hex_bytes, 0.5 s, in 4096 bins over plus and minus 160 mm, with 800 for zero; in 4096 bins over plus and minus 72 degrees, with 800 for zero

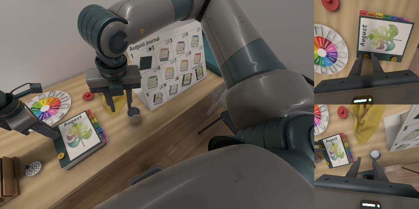R -129 361 250, -13 99 5, 96 12 26, 46. L -410 452 187, 0 100 0, 80 0 -59, 31. Base. Head -27 54. Camera 503, 0 81 58, 100 0 0

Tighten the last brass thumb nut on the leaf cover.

800800800800800800A4E8027FC8247FE7FD26AC11800800800800800
